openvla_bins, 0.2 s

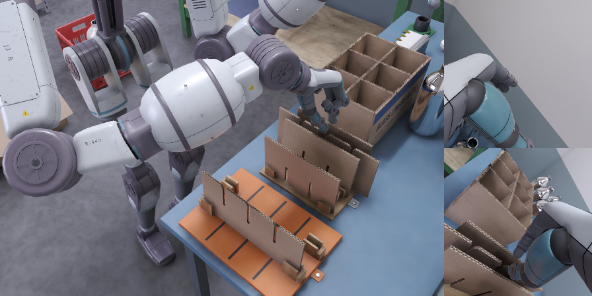R 240 -62 973, 33 77 55, 75 -57 34, 3, tips 21 42 153, 24 75 155, 9 54 93. L 483 -323 869, 46 85 -27, -88 42 -21, 119, tips 21 13 152, 30 -130 154, 6 -130 154. Camera 1603, -5 -68 -74

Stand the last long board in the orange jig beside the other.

130 133 136 128 128 128 5 128 128 128 128 128 128 128 128 128 128 128 128 128 128 128 255 128 128 128 128 128 128 128 128 128
